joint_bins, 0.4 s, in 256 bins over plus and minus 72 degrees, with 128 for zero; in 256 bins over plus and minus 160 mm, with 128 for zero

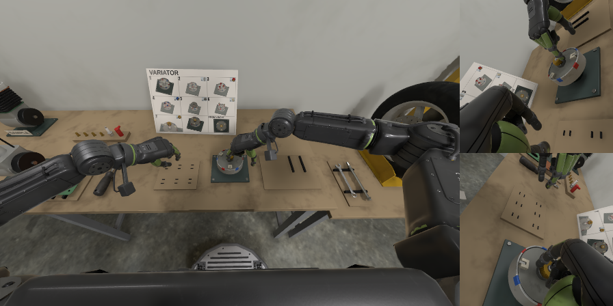R joints 83 40 -95 107 89 -46 -12, 436 -46 875, 0 0 -100, 25 97 0, 53, tips 15 -1 124, 16 91 126, 6 43 74, -10 40 66, -21 39 60. L joints 34 73 -44 130 65 -40 -4, 416 197 909, 30 -8 -95, -54 80 -24, 8, tips 15 -31 124, 15 -63 125, 6 -44 74, -10 -40 66, -21 -39 60. Torso joints 389. Base. Head -1 51. Camera 97 0 1352, 62 -1 -78, -2 -100 0

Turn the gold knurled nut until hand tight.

127 126 131 118 135 126 117 145 128 128 128 127 129 128 128 128 128 128 128 128 128 128 128 128 128 128 128 128 128 128 21 128 128 128 128 128 128 128 128 128 128 128 128 128 128 128 128 128 128 128 128 128
